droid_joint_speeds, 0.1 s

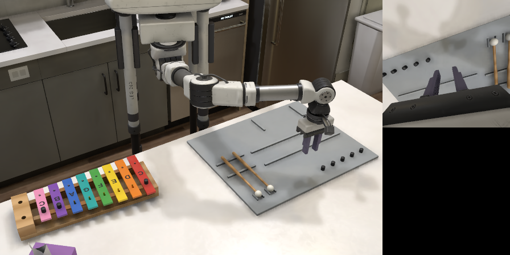R joints -7 103 -92 76 -77 92 66, 660 430 116, 1 -1 -100, 30 -95 1, 30. Torso joints 639. Base. Camera 1746 -129 1041, -80 11 -59, 14 99 0

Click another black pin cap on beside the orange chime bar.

[-0.52, -0.11, -0.13, -0.63, -0.08, -0.02, -0.13, 0.73, 0.000, 0.000, 0.000, 0.00]
